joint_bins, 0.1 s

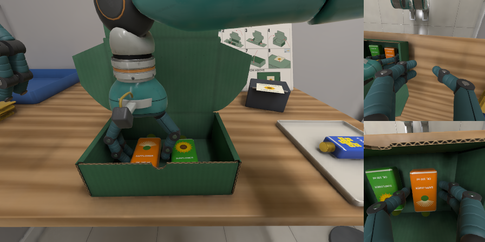R joints 85 17 -75 77 78 -84 -14, 438 70 30, -1 1 -100, -2 100 1, 57, tips 0 -38 146, 12 37 147, -12 37 147. L joints 62 73 -40 116 95 -94 -33, 402 249 172, 1 -14 -99, -2 99 -14, 31, tips 0 25 145, 12 -23 146, -12 -24 146. Torso joints 481. Base. Head 0 30. Camera 199 0 240, 87 0 -50, 0 -100 0

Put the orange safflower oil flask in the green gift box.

130 129 130 130 130 125 129 118 128 128 128 128 128 128 128 128 128 128 128 128 128 128 128 128 64 128 128 128 128 128 128 128 128 128 128 128 128 128 128 128
